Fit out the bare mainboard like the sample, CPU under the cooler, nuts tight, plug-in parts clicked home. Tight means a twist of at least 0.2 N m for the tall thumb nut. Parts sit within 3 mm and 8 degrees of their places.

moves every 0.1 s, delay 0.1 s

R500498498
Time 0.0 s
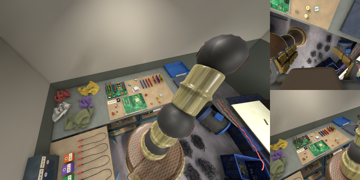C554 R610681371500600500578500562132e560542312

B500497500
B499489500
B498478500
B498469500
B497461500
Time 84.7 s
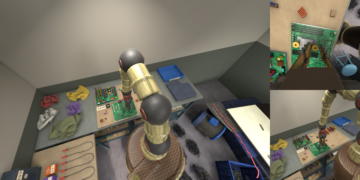C554 R485738372501600500559500419033e499570342

R501498499499438500500
R500498500499438500500
R500499500500438500500
R500499500500438501500
R501499499500437500500
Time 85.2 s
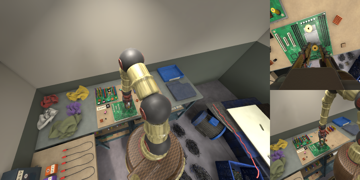C554 R485738373501600500598499517033e498570342

R501498499500438500500
R501498499500438500500
R501498499500438500500
R501499499500438500500
R500499499500438500500
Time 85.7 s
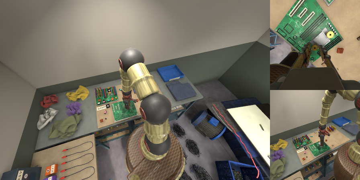C554 R485738373500600500527500596033e499570342

R500499499500438500500
R500498499500438500500
R501498499500451500467
R501498499500475500500
R501499499500493500500
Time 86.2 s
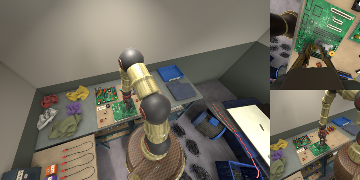C554 R485738372500600500430500571033e498570342

hold
hold
hold
hold
hold
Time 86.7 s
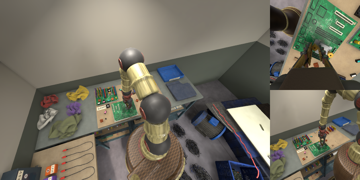C554 R485738372500600500426500567023e498570342

hold
hold
R501499499500513500500
R501499499500537500500
R501499499500555500500
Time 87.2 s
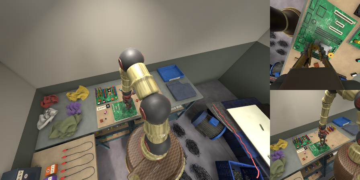C554 R485738372500600500430500572022e498570342

R501499499500561500500
R501499499500562500500
R501499499500562500500
R501499499500562500500
R500499499500562500500
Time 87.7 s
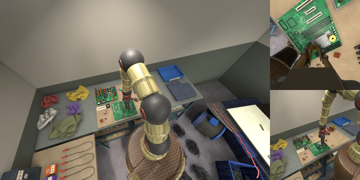C554 R485738373500600500527500596022e499570342

R500499499500562500500
R500499499501562500500
R500499499501562500500
R500499499500562500500
R500499500500563500500
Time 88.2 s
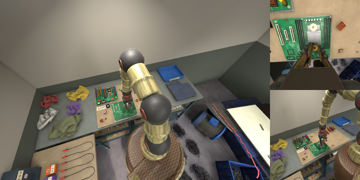C554 R485738372500600500600500507022e499570342

R500499500500563500500
R500499500500562500500
R500499500500562500500
R501499500500562500500
R501499500500562500500
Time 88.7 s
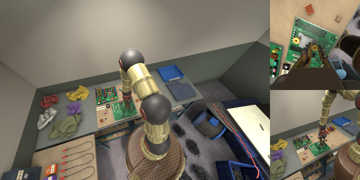C554 R485739373500600500559500419022e499570342

R501499500500562499500
R501499500500562499500
R501499500500562500500
R501499500501563500500
R501499500501549500500
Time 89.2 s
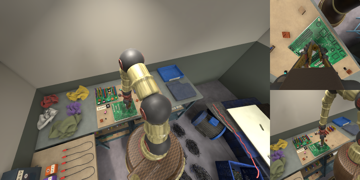C554 R485739373500600499454500411022e499570342

R501499500500525500500
hold
hold
R501499499500500500511
hold
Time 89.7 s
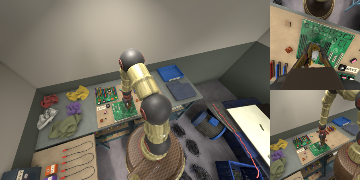C554 R485739373500600499420500441022e499570342

hold
hold
hold
R501498499
R501498499501495500500
